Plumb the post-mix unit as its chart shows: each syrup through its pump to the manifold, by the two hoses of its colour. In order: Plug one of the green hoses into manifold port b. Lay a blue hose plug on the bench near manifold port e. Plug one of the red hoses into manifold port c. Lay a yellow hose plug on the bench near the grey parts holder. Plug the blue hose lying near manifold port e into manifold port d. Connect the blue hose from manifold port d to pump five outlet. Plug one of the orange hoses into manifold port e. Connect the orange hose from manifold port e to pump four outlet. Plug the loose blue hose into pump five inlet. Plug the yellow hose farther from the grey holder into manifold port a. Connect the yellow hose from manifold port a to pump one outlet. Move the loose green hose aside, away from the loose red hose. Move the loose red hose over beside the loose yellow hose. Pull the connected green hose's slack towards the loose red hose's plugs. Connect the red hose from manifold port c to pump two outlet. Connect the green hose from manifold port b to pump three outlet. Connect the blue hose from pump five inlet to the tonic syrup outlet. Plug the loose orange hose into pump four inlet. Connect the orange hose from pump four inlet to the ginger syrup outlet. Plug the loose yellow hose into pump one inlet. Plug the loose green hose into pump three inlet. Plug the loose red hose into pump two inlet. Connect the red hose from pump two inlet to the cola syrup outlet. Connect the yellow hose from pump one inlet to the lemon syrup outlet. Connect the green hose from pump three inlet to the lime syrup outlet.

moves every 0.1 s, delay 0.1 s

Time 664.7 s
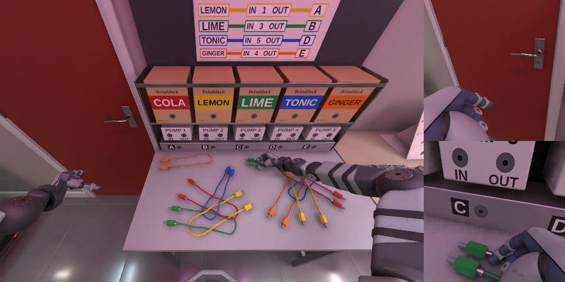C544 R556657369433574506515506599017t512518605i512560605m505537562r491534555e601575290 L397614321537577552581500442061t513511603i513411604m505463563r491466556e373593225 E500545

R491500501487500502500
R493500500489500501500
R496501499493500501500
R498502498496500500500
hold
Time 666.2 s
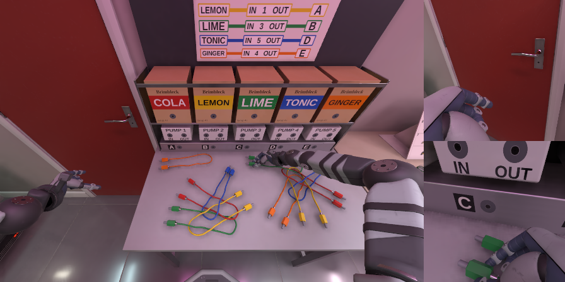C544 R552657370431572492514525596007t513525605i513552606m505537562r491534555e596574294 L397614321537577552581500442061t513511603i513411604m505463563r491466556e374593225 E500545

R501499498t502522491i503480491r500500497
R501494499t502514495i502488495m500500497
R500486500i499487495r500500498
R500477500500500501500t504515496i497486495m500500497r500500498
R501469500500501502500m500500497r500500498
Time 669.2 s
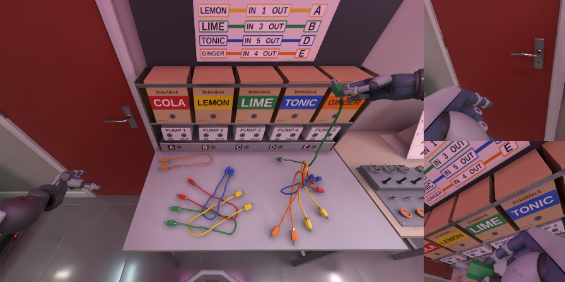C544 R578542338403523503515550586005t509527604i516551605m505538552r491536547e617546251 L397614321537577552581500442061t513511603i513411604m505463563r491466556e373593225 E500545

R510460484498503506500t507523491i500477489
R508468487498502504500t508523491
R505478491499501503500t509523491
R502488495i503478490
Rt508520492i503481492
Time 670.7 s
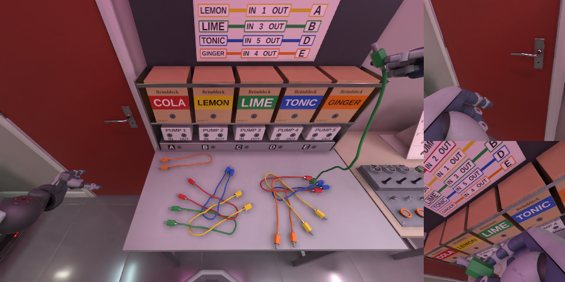C544 R582525332401515507514553584006t512527604i514552605m505538552r491536547e612537251 L397614321537577552581500442061t513511603i513411604m505463563r491466556e373593225 E500545

hold
hold
hold
hold
hold
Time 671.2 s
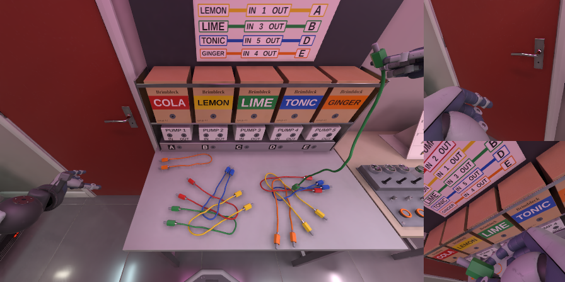C544 R582525332401515507514553584006t511527604i514552605m505538552r491536547e612537251 L397614321537577552581500442061t513511603i513411604m505463563r491466556e373593225 E500545

hold
hold
hold
hold
hold
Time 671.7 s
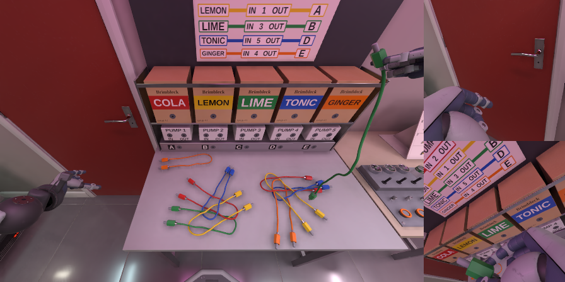C544 R582525332401515507514553584006t511527604i514552605m505538552r491536547e612537251 L397614321537577552581500442061t513511603i513411604m505463563r491466556e373593225 E500545

hold
hold
hold
hold
hold
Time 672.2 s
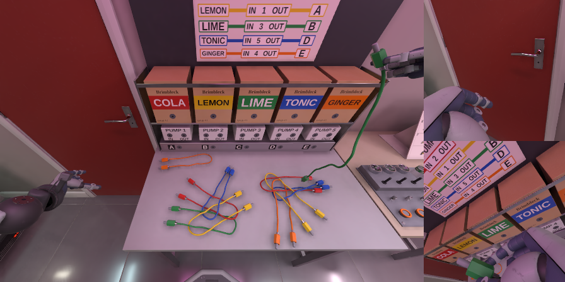C544 R582525332401515507514553584006t511527604i514552605m505538552r491536547e612537251 L397614321537577552581500442061t513511603i513411604m505463563r491466556e373593225 E500545

hold
hold
hold
hold
hold
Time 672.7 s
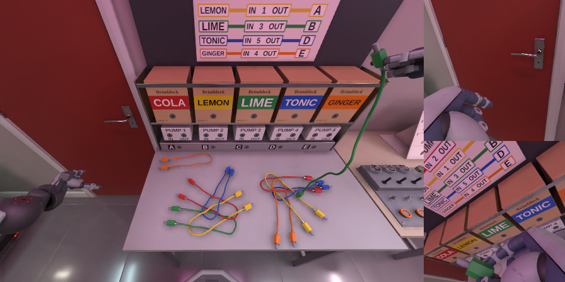C544 R582525332401515507514553584006t511527604i514552605m505538552r491536547e612537251 L397614321537577552581500442061t513511603i513411604m505463563r491466556e373593225 E500545

hold
hold
hold
hold
hold
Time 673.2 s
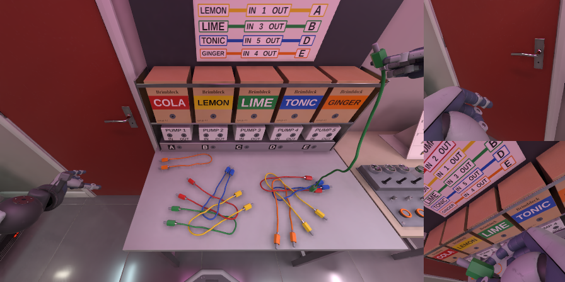C544 R582525332401515507514553584006t511527604i514552605m505538552r491536547e612537251 L397614321537577552581500442061t513511603i513411604m505463563r491466556e373593225 E500545

hold
hold
hold
hold
hold
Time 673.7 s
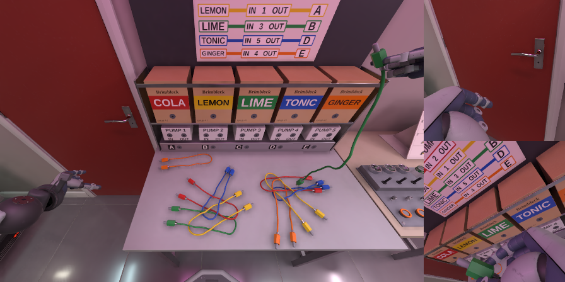C544 R582525332401515507514553584006t511527604i514552605m505538552r491536547e612537251 L397614321537577552581500442061t513511603i513411604m505463563r491466556e373593225 E500545

hold
hold
hold
hold
hold
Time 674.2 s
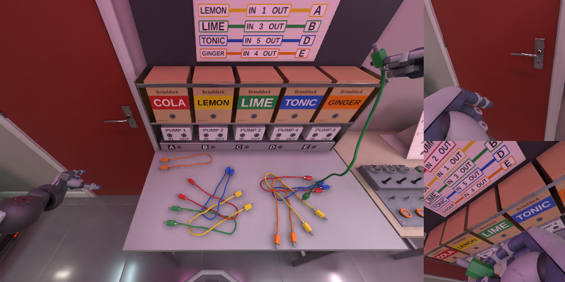C544 R582525332401515507514553584006t511527604i514552605m505538552r491536547e612537251 L397614321537577552581500442061t513511603i513411604m505463563r491466556e373593225 E500545

hold
hold
hold
hold
hold
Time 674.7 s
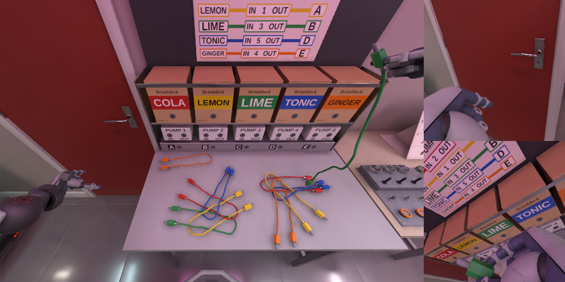C544 R582525332401515507514553584006t511527604i514552605m505538552r491536547e612537251 L397614321537577552581500442061t513511603i513411604m505463563r491466556e373593225 E500545

hold
hold
hold
hold
hold
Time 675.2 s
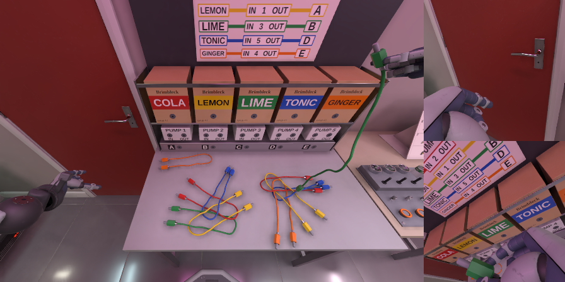C544 R582525332401515507514553584006t511527604i514552605m505538552r491536547e612537251 L397614321537577552581500442061t513511603i513411604m505463563r491466556e373593225 E500545

hold
hold
hold
hold
hold
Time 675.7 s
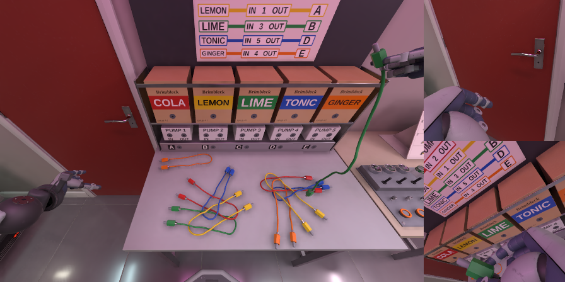C544 R582525332401515507514553584006t511527604i514552605m505538552r491536547e612537251 L397614321537577552581500442061t513511603i513411604m505463563r491466556e373593225 E500545

hold
hold
B500501500
B500506500
B500515500
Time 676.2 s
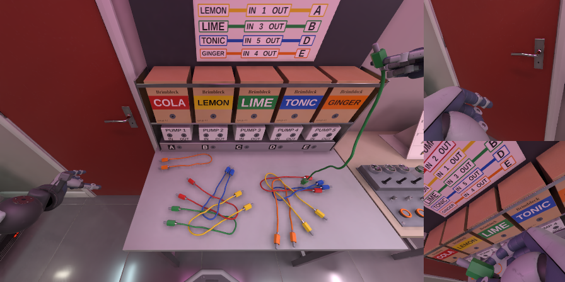C544 R582525332401515507513553584006t511527604i514552605m505538552r491536547e612537251 L397614321537577552581500442061t513511603i513411604m505463563r491466556e373593225 E500545

B500525500
B499534500
B499542499
B499549499
B499554499
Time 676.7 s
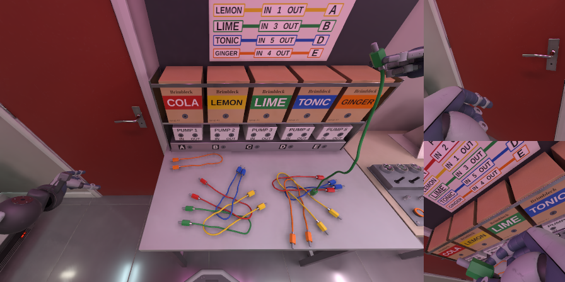C544 R582524332401515506513553584006t511527604i514552605m505538552r491536547e614537251 L396614321537577552581500442061t513511603i513411604m505463563r491466556e376594225 E500545

B499559499
B499562499
B499563500
B499563500
B499563499
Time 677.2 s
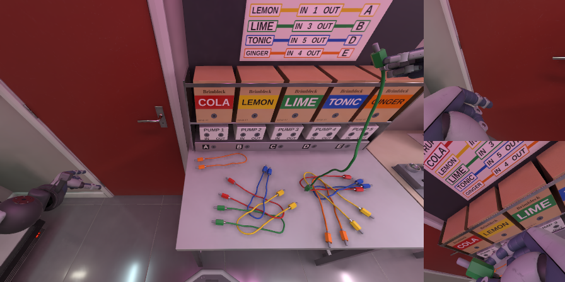C544 R582525332401515507514553584006t511527604i514552605m505538552r491536547e612537251 L397614321537577552581500442061t513511603i513411604m505463563r491466556e373593225 E500545

B499560499
B499555499
B499550499
B499543500
B499535500
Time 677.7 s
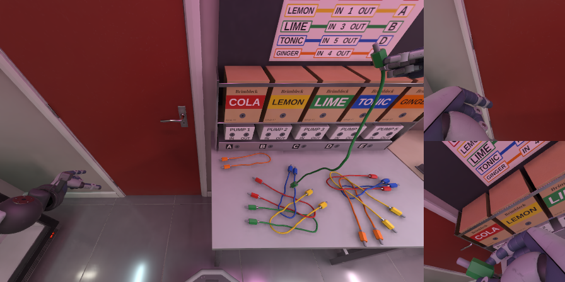C544 R582524332401515507514553584006t511527604i514552605m505538552r491536547e616537251 L397614321538577552581500441061t513511603i513411604m505463563r491466556e377593225 E500545

B500526500
B500517499
B500508500
hold
hold
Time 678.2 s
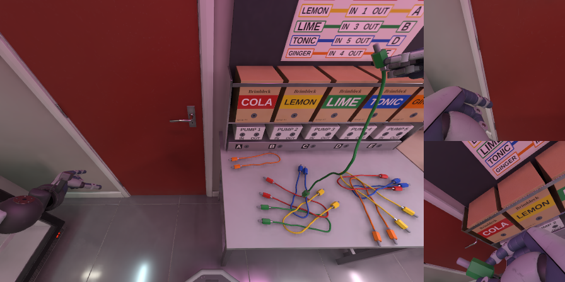C544 R583524332401515507514553584006t511527604i514552605m505538552r491536547e614537251 L398614321538577552581500441061t513511603i513411604m505463563r491466556e374593226 E500545

hold
hold
hold
hold
hold
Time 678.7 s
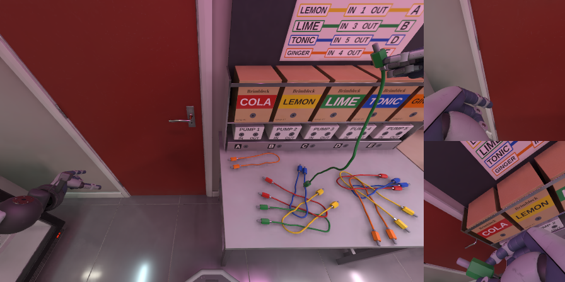C544 R582524332401515507514553584006t511527604i514552605m505538552r491536547e613537251 L397614321537577552581500442061t513511603i513411604m505463563r491466556e373593225 E500545

hold
hold
hold
hold
R486504504501499499500
